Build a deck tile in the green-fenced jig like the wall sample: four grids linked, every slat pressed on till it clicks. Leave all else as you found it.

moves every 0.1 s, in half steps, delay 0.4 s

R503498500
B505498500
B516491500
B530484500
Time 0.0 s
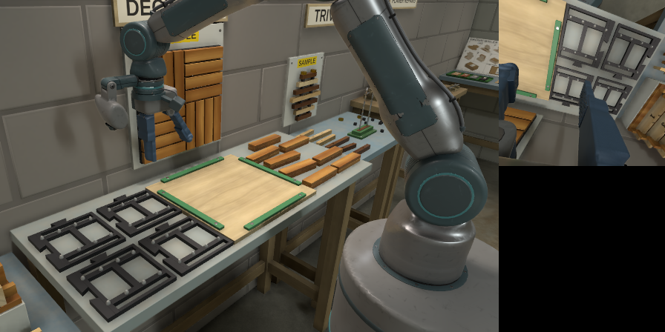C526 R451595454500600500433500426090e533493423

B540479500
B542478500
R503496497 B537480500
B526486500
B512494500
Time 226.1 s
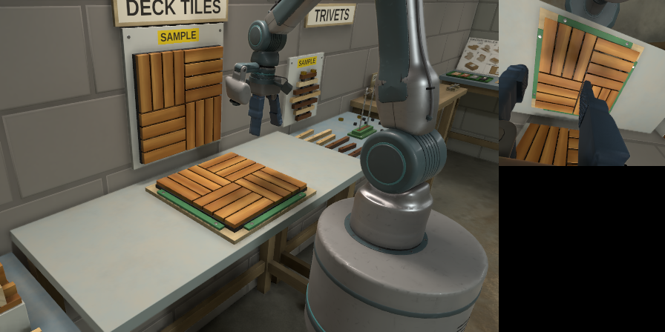C526 R510597505494600494433492426081e563477449

hold
hold
hold
hold
hold
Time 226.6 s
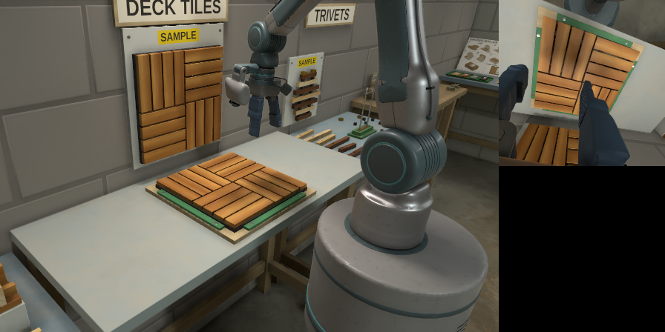C526 R510597505494600494433491426081e562477449

hold
hold
hold
hold
hold
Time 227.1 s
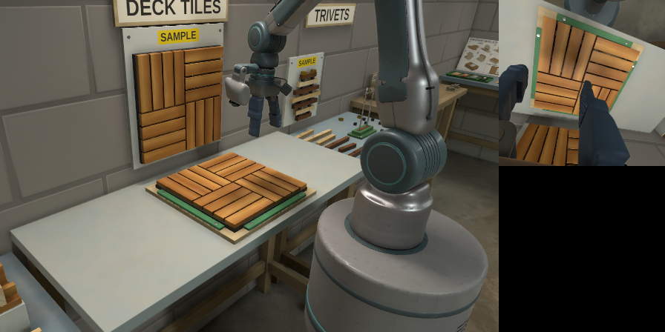C526 R510597505494600494433491426081e562477449

done
